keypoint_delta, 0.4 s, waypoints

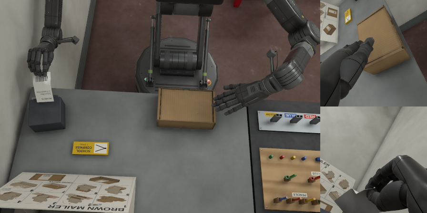R -404 1016 588, 0 24 -97, 0 -97 -24, 0, tips 15 44 123, 22 53 125, 4 53 124, -12 51 121, -27 51 109. L 328 1038 495, 4 100 1, 99 -4 13, 29, tips 56 -104 74, 26 -143 97, 4 -153 102, -17 -144 98, -39 -119 90. Base. Camera 1920, 3 91 41, 100 -3 0

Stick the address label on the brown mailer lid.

R570497496501500500501500500t501509497i499492497m500499499r499499500l500500500 L461507502505501500496501499t500500501i500500500m500500500r500501501l500496495 B499500500
